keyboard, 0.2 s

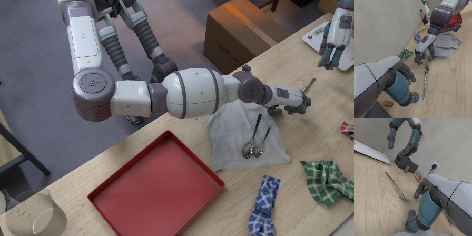R 394 926 558, 35 93 -2, 93 -35 -7, 24, tips 24 25 133, 25 86 135, 9 54 93. L 504 813 713, 1 100 -1, 16 1 99, 34, tips 21 -31 153, 29 -85 155, 6 -85 155. Base. Camera 1790, 0 87 50, 100 0 0

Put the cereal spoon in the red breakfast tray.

R> a2 r13 s4 e1 j2 x10 thumb -1 9 0 index 1 -2 0 L> x1
